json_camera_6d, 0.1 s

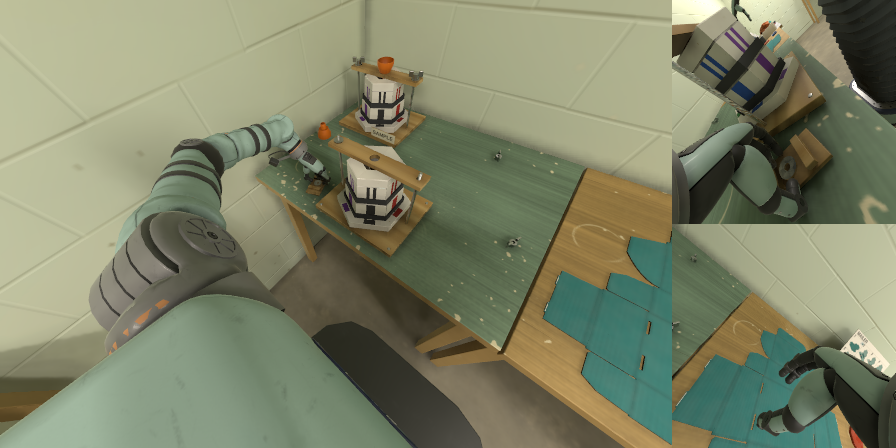R 508 127 302, 9 56 83, 88 -44 19, 50, tips 13 8 105, 18 71 105, 4 71 106. L -62 -141 774, 10 56 82, -92 -26 28, 22, tips 13 -15 90, 14 -63 91, 5 -37 63. Base. Head 42 50. Camera 560, -10 -56 -83
{"right": {"position": [0.508, 0.127, 0.302], "rotation": [-0.468, -0.708, 0.529, 0.879, -0.437, 0.193], "gripper": 0.050, "thumb": [0.013, 0.008, 0.105], "index": [0.018, 0.071, 0.105], "middle": [0.004, 0.071, 0.106]}, "left": {"position": [-0.062, -0.141, 0.774], "rotation": [-0.369, 0.788, -0.492, -0.924, -0.255, 0.284], "gripper": 0.022, "thumb": [0.013, -0.015, 0.090], "index": [0.014, -0.063, 0.091], "middle": [0.005, -0.037, 0.063]}, "base": [0.000, 0.000, 0.000], "head": [0.734, 0.869]}

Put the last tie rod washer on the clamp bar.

{"right": {"position": [0.508, 0.127, 0.302], "rotation": [-0.468, -0.708, 0.529, 0.879, -0.437, 0.193], "gripper": 0.051, "thumb": [0.013, 0.008, 0.104], "index": [0.018, 0.071, 0.105], "middle": [0.004, 0.071, 0.106]}, "left": {"position": [-0.062, -0.141, 0.774], "rotation": [-0.369, 0.788, -0.492, -0.924, -0.255, 0.284], "gripper": 0.021, "thumb": [0.013, -0.017, 0.090], "index": [0.014, -0.061, 0.091], "middle": [0.005, -0.037, 0.063]}, "base": [0.000, 0.000, 0.000], "head": [0.734, 0.869]}
